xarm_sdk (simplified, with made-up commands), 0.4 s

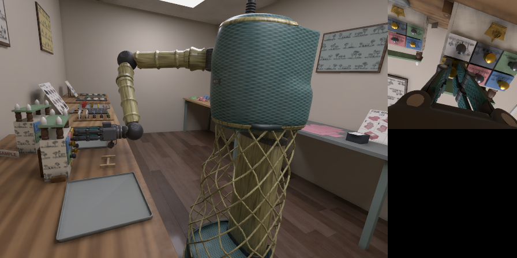R 772 -166 126, 100 -4 -1, 4 100 0, 14. Base. Camera 719 800 394, -45 -86 -25, -89 45 6
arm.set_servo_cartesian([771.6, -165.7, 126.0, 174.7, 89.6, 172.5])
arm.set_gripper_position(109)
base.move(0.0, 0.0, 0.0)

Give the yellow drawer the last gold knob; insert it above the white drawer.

arm.set_servo_cartesian([778.0, -166.2, 126.7, 180.6, 89.6, 178.4])
arm.set_gripper_position(0)
